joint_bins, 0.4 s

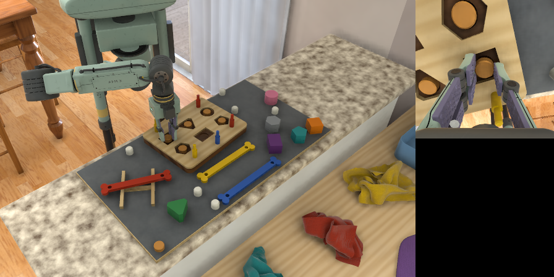R joints 62 108 -63 136 121 -95 68, 510 61 60, 0 0 -100, 19 -98 0, 24. Torso joints 577. Base. Camera 1500 -88 954, -71 20 -68, 28 96 0

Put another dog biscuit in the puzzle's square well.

127 129 127 128 128 128 129 84 128 128 128 128
